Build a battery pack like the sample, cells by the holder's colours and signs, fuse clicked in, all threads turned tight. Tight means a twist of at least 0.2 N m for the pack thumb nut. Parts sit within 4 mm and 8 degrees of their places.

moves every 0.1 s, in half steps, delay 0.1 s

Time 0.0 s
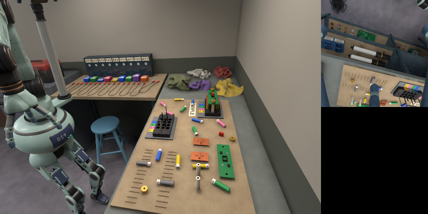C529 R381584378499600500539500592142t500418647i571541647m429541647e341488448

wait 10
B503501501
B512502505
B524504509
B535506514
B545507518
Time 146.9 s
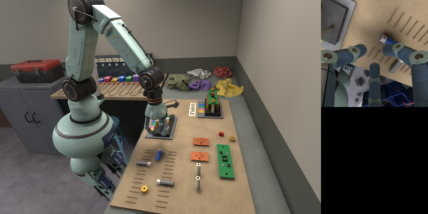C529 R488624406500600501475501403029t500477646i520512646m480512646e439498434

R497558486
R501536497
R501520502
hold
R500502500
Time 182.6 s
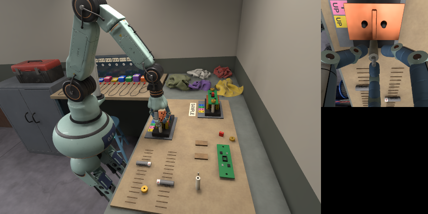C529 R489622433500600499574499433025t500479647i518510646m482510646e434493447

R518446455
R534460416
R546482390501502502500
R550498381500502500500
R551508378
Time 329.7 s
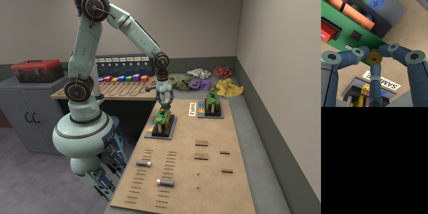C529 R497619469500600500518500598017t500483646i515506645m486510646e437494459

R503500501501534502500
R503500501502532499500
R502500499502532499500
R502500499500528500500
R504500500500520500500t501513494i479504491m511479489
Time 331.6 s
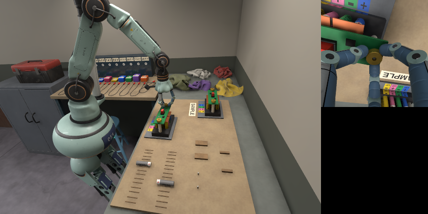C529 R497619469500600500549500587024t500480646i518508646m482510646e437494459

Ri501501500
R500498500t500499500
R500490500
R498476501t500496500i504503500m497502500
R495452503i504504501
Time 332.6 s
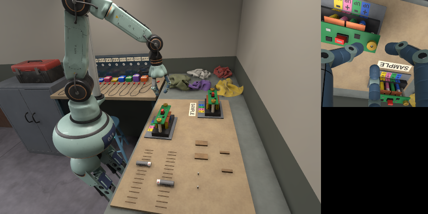C529 R490597471501600500550500587038t500472647i523513646m476514647e420487456

R452458511
R469480509
R484494504
hold
hold
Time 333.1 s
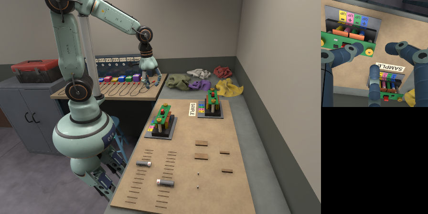C529 R480589473500600500549500587039t500472647i524514647m476514647e406484454

hold
hold
hold
hold
hold
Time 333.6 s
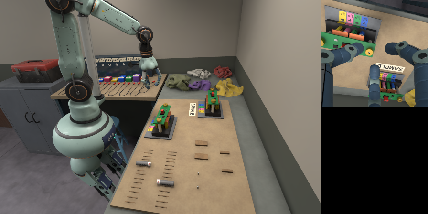C529 R480589473500600500549500587039t500472647i524514647m476514647e406484454

hold
hold
hold
hold
hold
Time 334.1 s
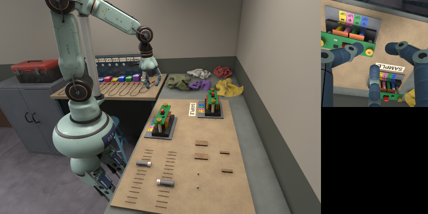C529 R480589473500600500549500587039t500472647i524514647m476514647e406484454

done
